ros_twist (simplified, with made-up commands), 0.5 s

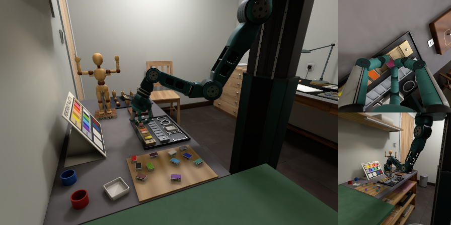R 472 -274 841, -7 -34 -94, -94 -28 17, 16, tips 0 -22 152, 6 4 147, -17 10 152. Base. Camera 795 501 1215, -50 -78 -37, -84 54 -1

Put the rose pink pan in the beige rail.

twist: {linear: {x: 0.000, y: -0.001, z: 0.001}, angular: {x: 0.00, y: 0.00, z: 0.00}}
gripper: {position: 0.037}
thumb: {thumb_x: 0.000, thumb_y: -0.028, thumb_z: 0.008}
index: {index_x: 0.034, index_y: 0.020, index_z: 0.010}
middle: {middle_x: -0.033, middle_y: 0.018, middle_z: 0.012}
cmd_vel: {linear: {x: 0.000, y: 0.000}, angular: {z: 0.000}}
